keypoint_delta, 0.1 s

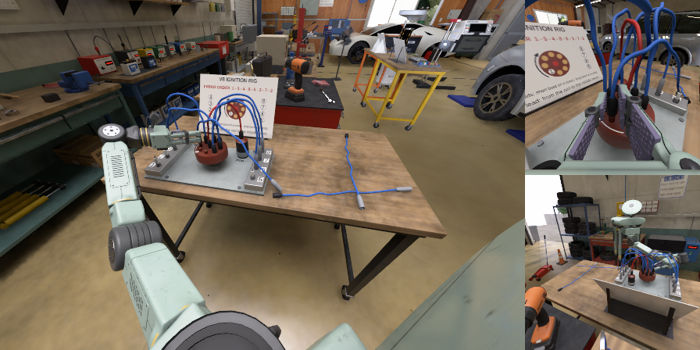R -261 342 621, 86 21 46, 48 -2 -88, 18. Base. Head -29 41. Camera 1351, 0 66 75, 100 0 0

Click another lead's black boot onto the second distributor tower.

R501509500508500485492501516 B500500500 E500500
